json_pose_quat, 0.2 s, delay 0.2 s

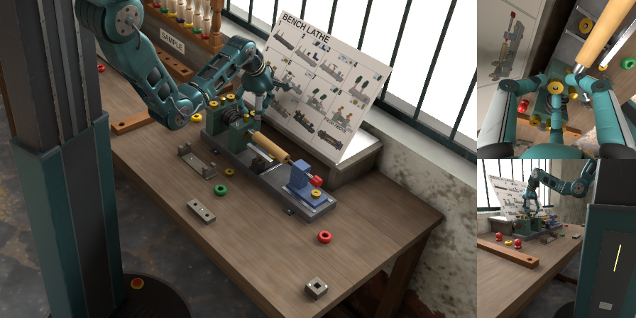R 177 471 142, 0 0 -100, -36 -93 0, 36, tips 0 -26 152, 23 13 153, -23 13 153. Base. Camera 812 -753 1093, -37 68 -64, 84 53 7
{"arm": {"position": [0.177, 0.471, 0.142], "rotation": [0.000, 0.983, -0.183, 0.002], "gripper": 0.036, "thumb": [0.000, -0.026, 0.152], "index": [0.023, 0.013, 0.153], "middle": [-0.023, 0.013, 0.153]}, "base": [0.000, 0.000, 0.000]}

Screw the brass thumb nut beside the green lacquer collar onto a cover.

{"arm": {"rotation": [0.001, 0.983, -0.182, 0.002], "gripper": 0.025, "thumb": [0.000, -0.021, 0.152], "index": [0.018, 0.010, 0.153], "middle": [-0.018, 0.010, 0.153]}}
